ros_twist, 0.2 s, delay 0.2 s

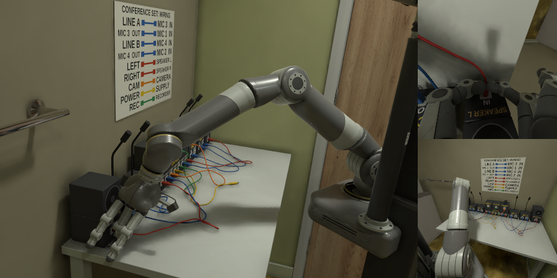R 333 715 32, 19 30 -93, -57 81 15, 0, tips 0 -15 157, 30 108 169, 0 8 160, -30 108 169. Camera -428 1059 574, 74 -60 -30, -61 -79 7

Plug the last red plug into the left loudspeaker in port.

twist: {linear: {x: 0.010, y: -0.003, z: 0.000}, angular: {x: 0.00, y: 0.00, z: 0.00}}
gripper: {position: 0.000}
thumb: {thumb_x: 0.000, thumb_y: 0.010, thumb_z: -0.006}
index: {index_x: 0.000, index_y: -0.014, index_z: 0.008}
middle: {middle_x: 0.000, middle_y: -0.016, middle_z: -0.014}
ring: {ring_x: 0.000, ring_y: -0.014, ring_z: 0.008}
